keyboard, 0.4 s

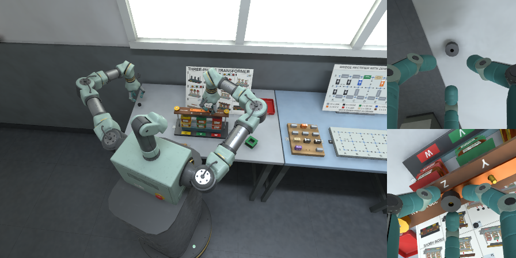R 66 973 849, 0 100 0, -40 0 92, 31, tips 0 -24 146, 21 10 146, -19 13 146. L -424 1086 1073, 0 100 0, 99 0 15, 43, tips 0 29 147, 25 -15 147, -26 -15 146. Base. Camera 1175, -3 81 59, 100 3 0

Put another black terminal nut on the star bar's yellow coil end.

R> d2 r12 s3 z2 index 0 1 1 L> f14 x1
